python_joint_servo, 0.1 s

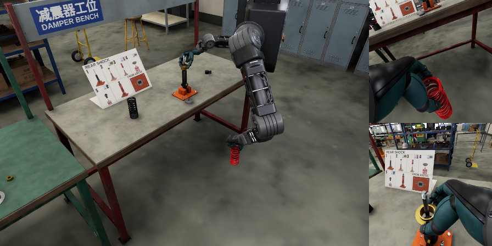R joints -5 47 -15 123 28 -51 72, 494 -223 1039, 20 56 -81, 93 -36 -2, 46, tips 16 12 125, 23 76 125, 6 69 125, -10 43 56. L joints -36 35 -54 94 -81 -26 115, 48 90 716, -4 -27 -96, -96 28 -4, 46, tips 15 -13 125, 24 -74 126, 5 -74 126, -10 -43 55. Torso joints 519. Base. Camera -116 1250 1748, 31 -74 -60, -93 -37 -3
right.servo_j([-0.093, 0.826, -0.262, 2.145, 0.486, -0.882, 1.258])
right.gripper.move(0.046)
right.move_thumb(0.016, 0.012, 0.125)
right.move_index(0.023, 0.076, 0.125)
right.move_middle(0.006, 0.069, 0.125)
right.move_ring(-0.010, 0.043, 0.056)
left.servo_j([-0.621, 0.612, -0.949, 1.634, -1.406, -0.460, 2.010])
left.gripper.move(0.046)
left.move_thumb(0.015, -0.013, 0.125)
left.move_index(0.024, -0.074, 0.126)
left.move_middle(0.005, -0.074, 0.126)
left.move_ring(-0.010, -0.043, 0.055)
torso.move(0.519)
base.move(0.000, 0.000, 0.000)

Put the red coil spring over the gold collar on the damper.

right.servo_j([-0.097, 0.820, -0.268, 2.132, 0.483, -0.868, 1.253])
right.gripper.move(0.031)
right.move_thumb(0.017, 0.028, 0.123)
right.move_index(0.023, 0.070, 0.124)
right.move_middle(0.006, 0.060, 0.123)
right.move_ring(-0.010, 0.042, 0.056)
left.servo_j([-0.623, 0.616, -0.948, 1.640, -1.402, -0.460, 2.006])
left.gripper.move(0.031)
left.move_thumb(0.019, -0.048, 0.116)
left.move_index(0.021, -0.056, 0.121)
left.move_middle(0.006, -0.058, 0.121)
left.move_ring(-0.010, -0.042, 0.056)
